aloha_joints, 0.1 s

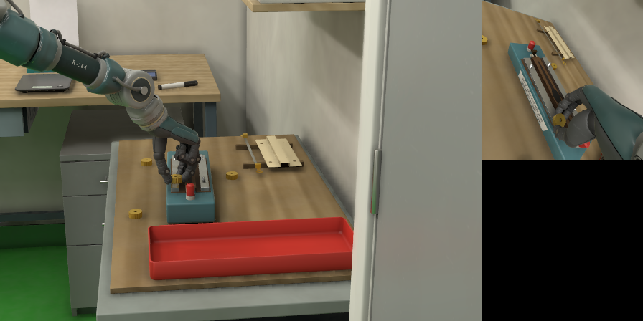R joints 48 78 -82 109 65 -25 7, 449 -287 82, 0 -1 -100, 85 53 0, 17, tips 14 30 124, 24 62 125, 6 62 125, -10 43 56, -22 42 51. Torso joints 792. Base. Camera 415 -1785 623, 10 94 -32, 99 -11 0
[0.836, 1.368, -1.428, 1.900, 1.128, -0.441, 0.120, 0.17, 0.014, 0.030, 0.124, 0.024, 0.062, 0.125, 0.006, 0.062, 0.125, -0.010, 0.043, 0.056, -0.022, 0.042, 0.051, 0.792, 0.000, 0.000, 0.000]

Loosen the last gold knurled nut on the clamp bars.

[0.889, 1.350, -1.460, 1.819, 1.579, -0.469, -0.477, 0.02, 0.016, 0.043, 0.120, 0.023, 0.055, 0.123, 0.006, 0.055, 0.122, -0.010, 0.043, 0.056, -0.021, 0.042, 0.051, 0.792, 0.000, 0.000, 0.000]
